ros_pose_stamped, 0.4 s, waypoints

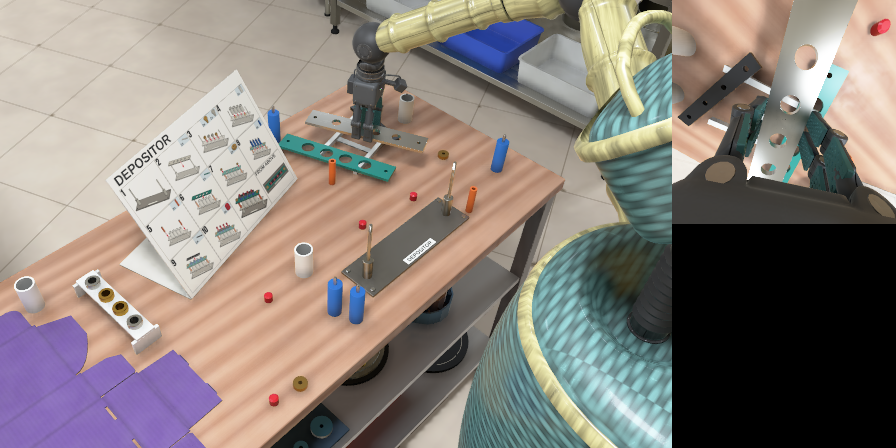R 836 -488 99, 1 -1 -100, -38 93 -1, 52. Base. Camera 20 527 1106, 46 -52 -72, -73 -68 2
pose: {position: {x: 0.8364, y: -0.4882, z: 0.0988}, orientation: {x: -0.194, y: 0.981, z: -0.005, w: 0.006}}
gripper: {position: 0.0524}
base: {forward: 0.0000, left: 0.0000, turn_left: 0.000}

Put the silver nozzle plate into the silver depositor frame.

pose: {position: {x: 0.7302, y: -0.4251, z: 0.1603}, orientation: {x: -0.409, y: 0.912, z: -0.001, w: 0.000}}
gripper: {position: 0.0425}
